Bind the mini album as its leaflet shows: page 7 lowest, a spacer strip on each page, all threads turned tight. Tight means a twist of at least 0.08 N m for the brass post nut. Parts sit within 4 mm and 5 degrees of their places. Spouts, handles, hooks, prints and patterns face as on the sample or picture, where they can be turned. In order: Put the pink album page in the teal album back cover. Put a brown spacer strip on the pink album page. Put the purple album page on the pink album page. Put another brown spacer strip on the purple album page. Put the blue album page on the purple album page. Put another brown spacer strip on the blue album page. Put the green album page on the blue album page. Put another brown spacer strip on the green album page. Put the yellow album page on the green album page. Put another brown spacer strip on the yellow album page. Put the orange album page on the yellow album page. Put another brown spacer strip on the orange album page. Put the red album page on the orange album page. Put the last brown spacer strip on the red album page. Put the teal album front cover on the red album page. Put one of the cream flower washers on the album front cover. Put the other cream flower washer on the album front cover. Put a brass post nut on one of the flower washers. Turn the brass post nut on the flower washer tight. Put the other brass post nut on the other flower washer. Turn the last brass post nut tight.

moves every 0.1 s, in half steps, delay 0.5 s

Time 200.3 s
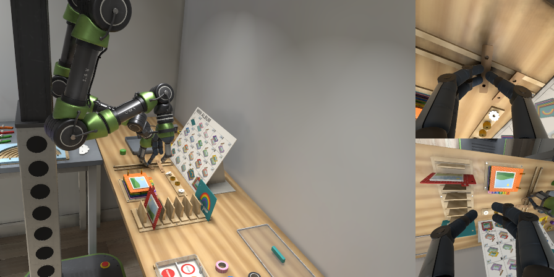C523 R476643548491597524447475581025t500478646i512520647m488521647e408605495 L453696630500600500573500568003t500510644i512490645m488490646e361607614

L500442485496478500500
L500458474493466501500
L500474470493458501500
L499484465493456501500
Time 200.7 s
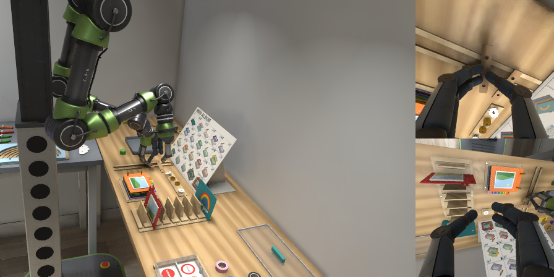C523 R476643548491597524447475581025t500478646i512520647m488520647e408605495 L453692630500600500573500568003t500510644i512490646m488490646e360607614

L499488465490454502500
L499490465490454502500
L499490465490452502500
L497490464490454502500
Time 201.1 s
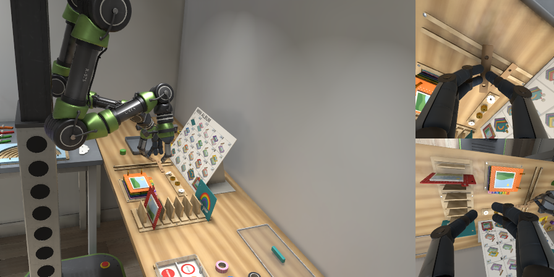C523 R476643548491597524447475581025t500478646i512520647m488520647e408605495 L453683627500600497564502577003t500510644i512490646m488490646e358606615

L497490464490454502500
L497490466490454502500
L499490465490454502500
L499490465490454502500
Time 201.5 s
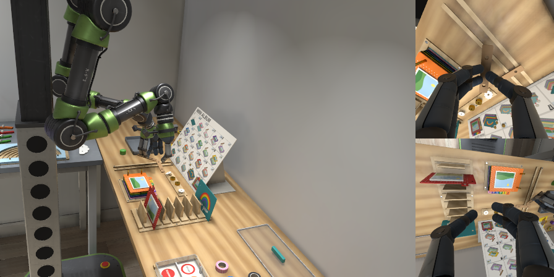C523 R476643548491597524447475581025t500478646i512520647m488521647e408605495 L453681621500600492541507591003t500510644i512490646m488490646e361607617

L499490465490454502500
L497490464490454502500
L497488464490452502500
L497488466490454502500
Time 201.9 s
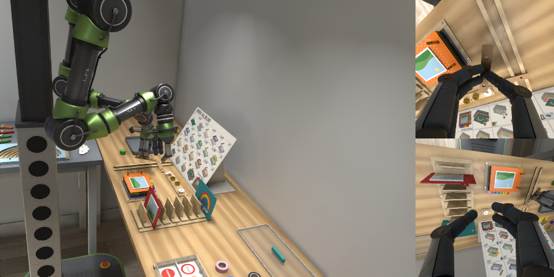C523 R476643548491597524447475581025t500478646i512520647m488521647e408605495 L453679614503599486511513599003t500510644i512490646m488490646e365608619

L496490468492456503500
L498498473494464504500
L498508478500474504500
L499512487503486503500
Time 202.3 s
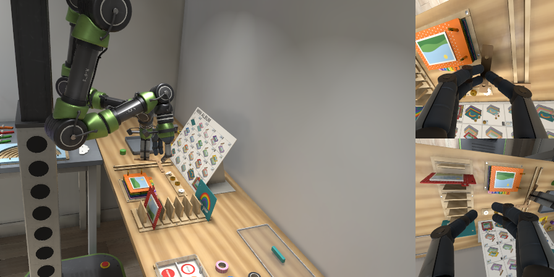C523 R476643548491597524447475581025t500478646i512520647m488521647e408605495 L453678609505598483487518598003t500510644i512490646m488490646e368608619

L499510493
L499504497502498501500
hold
hold
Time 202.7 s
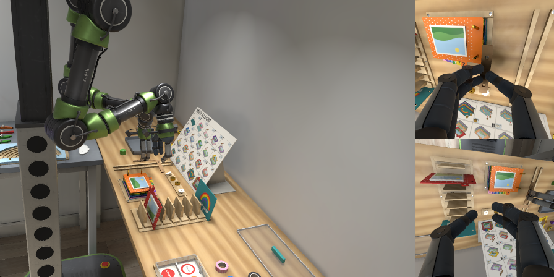C523 R476643548491597524447475581025t500478646i512520647m488520647e408605495 L452677604508598480463521591003t500510644i512490646m488490646e370609619

hold
L488502486
L478506474
L469508461502502501500
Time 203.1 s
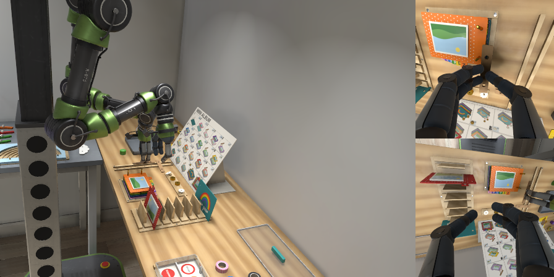C523 R476643548491597524447475581025t500478646i512520647m488520647e408605495 L452678603508598482459519589003t500510644i512490646m488490646e372609619

L464508457
L466506458502502501500
L471506464501502503500
L482508475503502503500
L492512488505500504500
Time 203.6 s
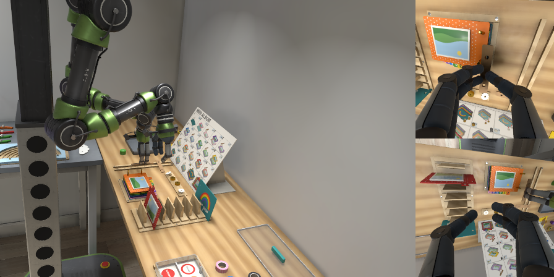C523 R476643548491597524447475581025t500478646i512520647m488520647e408605495 L450679600508598483459519589003t500510644i512490646m488490646e372609619

L498516495506500502500
L501520498507500503500
L501526498511500505500
L501532498513500505500
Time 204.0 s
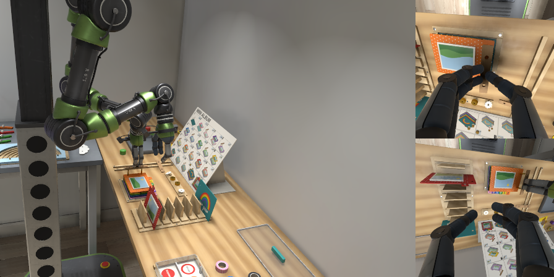C523 R476643548491597524447475581025t500478646i512520647m488521647e408605495 L445680593507598484460517590003t500510644i512490646m488490646e371609622

L500530496513500505500t500496498i500503499m500503498
L499524497511500505500t500502500i500499500m500499500
L499516497t500506502i500496501m500495501
Lt500507502i500495501
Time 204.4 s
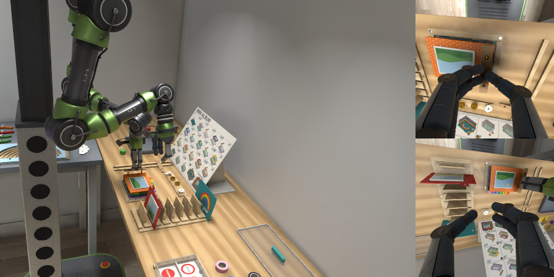C523 R476643548491597524447475581025t500478646i512520647m488520647e408605495 L445683592505599488460513591003t500510644i512490646m488490646e373609621

L498502499
Lt500502500
hold
hold
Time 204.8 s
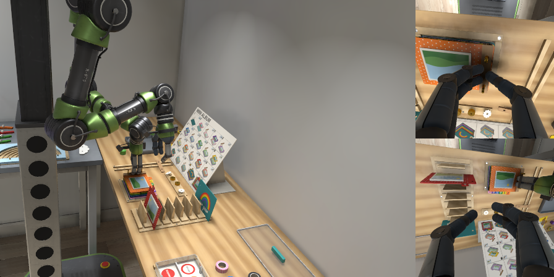C523 R476643548491597524447475581025t500478646i512520647m488520647e408605495 L445688592502600495459505591003t500510644i512490646m488490646e378610620

L499490502496500498500
L498480504493500497500
L497462503485500494500
L497452503480502490500t500497500i500503500m500503500
L498448499478508486500t500498499i500502499m500503499
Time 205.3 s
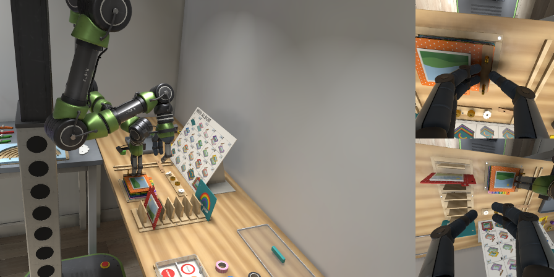C523 R476643548491597524447475581025t500478646i512520647m488520647e408605495 L445689592502600496459505591014t500516645i512485646m488485647e378610619

L501456492477514482500t500498500i500503500m500503500
L507472483481524477500t500498499i500502499m500503499
L511490474485532474500t500494498i500504499m500505498
L513500469489536474500t500500501i500501500m500501500
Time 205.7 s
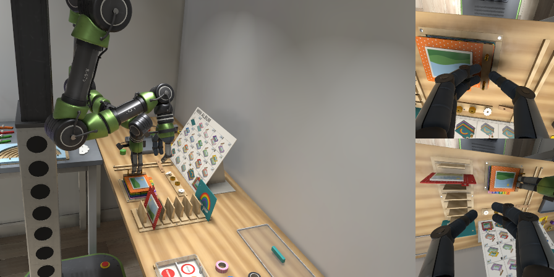C523 R476643548491597524447475581025t500478646i512520647m488521647e408605495 L445685592504599490460510591013t500516645i512485646m488485647e376610620

L514504467489538474500t500497499i500502499m500503499
L514504467490538472500t500502501i500499501m500499501
L514504467490538472500t500501501m500498501
L514504467490538472500
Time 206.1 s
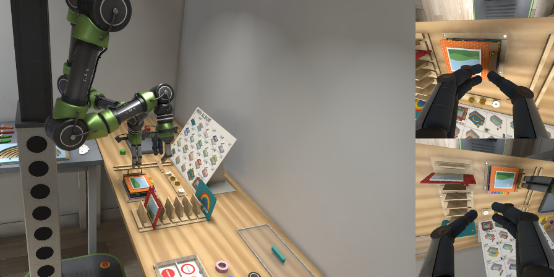C523 R476643548491597524447475581025t500478646i512520647m488521647e408605495 L446678590513597477470526592007t500513645i512488646m488489646e368608624

L513504469490538472500
L513504469489538474500
L514506467489538474500
L514506467490538472500
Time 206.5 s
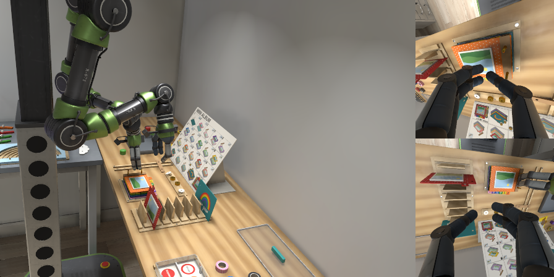C523 R476643548491597524447475581025t500478646i512520647m488520647e408605495 L448679584521592468496534594004t500511644i512489646m488491646e364607627

L516506468490538472500
L516504468490538472500
L515504469490538472500
L513504469490538472500
